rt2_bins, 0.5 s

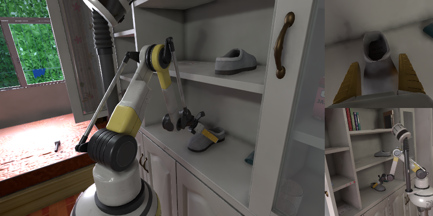R 432 513 44, 62 37 -69, 52 -85 1, 111. Camera 245 -497 603, -9 94 -34, 100 7 -6

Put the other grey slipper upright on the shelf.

0 119 123 121 126 129 133 92
